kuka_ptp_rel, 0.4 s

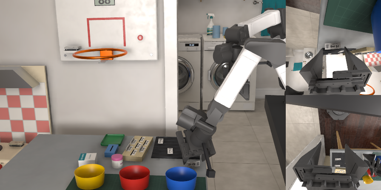R joints 44 19 86 77 89 42, 268 -59 200, -4 -2 -100, -3 100 -2, 75. L joints 0 28 124 2 51 -51, 451 223 28, 35 -62 -70, 87 49 0, 69. Camera 335 1395 603, 23 -93 -27, -97 -24 -3

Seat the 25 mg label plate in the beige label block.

L: PTP_REL {A1 -0.04, A2 0.55, A3 0.30, A4 -0.78, A5 0.00, A6 0.00}
